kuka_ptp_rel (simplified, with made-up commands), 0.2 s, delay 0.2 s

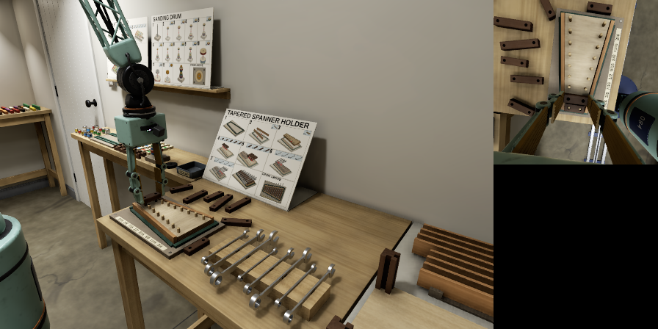R joints 16 19 142 0 19 -106, 462 -126 76, 0 0 -100, -100 -1 0, 61. Torso joints 86. Base. Camera 12 -930 481, 70 62 -34, 66 -75 -1

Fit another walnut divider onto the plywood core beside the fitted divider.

PTP_REL {A1 0.00, A2 0.52, A3 0.21, A4 -0.01, A5 -0.73, A6 0.01}
GRIP(51.8)
